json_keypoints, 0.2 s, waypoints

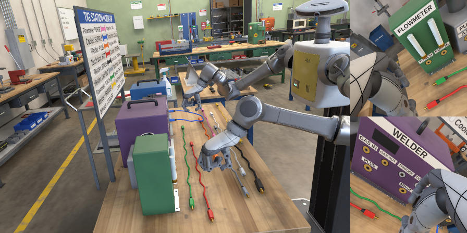R 663 -117 185, 0 0 -100, 100 -4 0, 15, tips 16 29 122, 18 73 124, 7 47 80, -11 44 71. L 654 467 184, 0 0 -100, -100 -5 0, 15, tips 16 -29 122, 18 -73 124, 7 -47 80, -11 -43 71. Base. Camera 781 1154 650, -2 -93 -36, -99 5 -9
{"right": {"points": [663.0, -116.4, 305.0, 645.2, -115.9, 185.0, 680.6, -117.4, 185.0], "thumb": [16.1, 28.7, 122.2], "index": [17.8, 73.3, 123.6], "middle": [7.0, 47.4, 79.7], "ring": [-10.9, 43.5, 71.1]}, "left": {"points": [654.3, 467.4, 304.4, 636.7, 466.2, 184.4, 671.8, 467.8, 184.4], "thumb": [16.1, -28.6, 122.2], "index": [17.9, -73.2, 123.9], "middle": [7.1, -46.6, 79.6], "ring": [-10.8, -43.3, 71.1]}, "base": [0.0, 0.0, 0.000]}

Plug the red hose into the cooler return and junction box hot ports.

{"right": {"points": [662.8, -117.3, 305.1, 645.1, -116.5, 185.1, 680.4, -118.0, 185.1], "thumb": [15.6, 29.2, 122.4], "middle": [7.0, 47.5, 79.8], "ring": [-11.0, 43.9, 71.2]}, "left": {"points": [654.2, 466.6, 304.8, 636.3, 465.7, 184.8, 671.9, 467.3, 184.8], "thumb": [15.5, -28.6, 122.2], "middle": [7.1, -46.6, 79.7], "ring": [-10.8, -43.4, 71.1]}, "base": [-2.3, 25.0, 0.002]}
